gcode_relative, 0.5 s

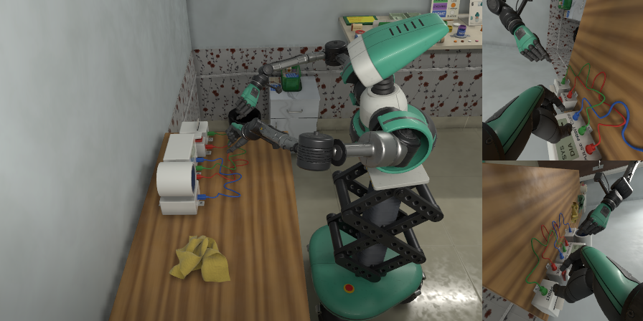R 558 -305 137, 67 -1 -74, 1 100 0, 17, tips 15 24 125, 15 69 126, 7 44 74, -10 41 66, -21 39 59. L 589 -61 140, 67 0 -75, 1 100 1, 17, tips 15 -25 124, 15 -69 125, 7 -44 74, -10 -40 66, -22 -39 60. Base. Camera 492 1190 1074, 3 -78 -62, -100 -2 -4

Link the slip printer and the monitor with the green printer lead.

M2
